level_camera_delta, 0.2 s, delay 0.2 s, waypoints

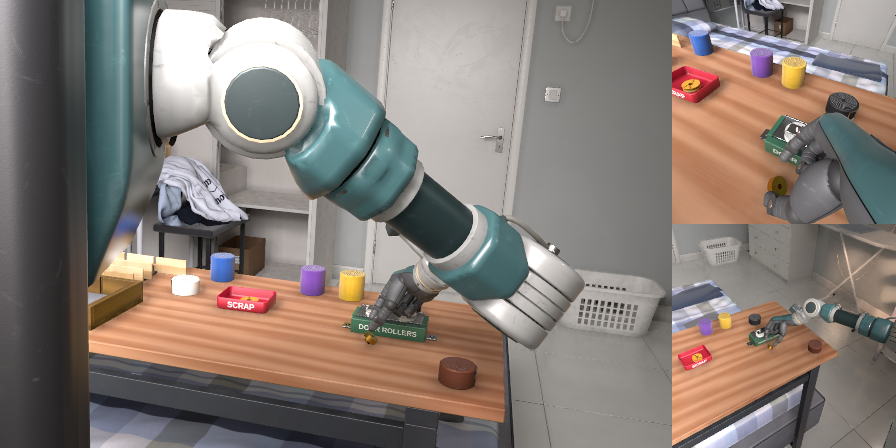R 92 385 1063, -54 84 4, 7 -1 100, 22, tips 15 21 124, 16 72 125, 6 44 74, -10 41 66, -22 39 59. Camera 432, 1 20 98, 100 -6 0

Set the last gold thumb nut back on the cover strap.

R501502499500502501501t500500500i500500500m500500500r500500500l500500500
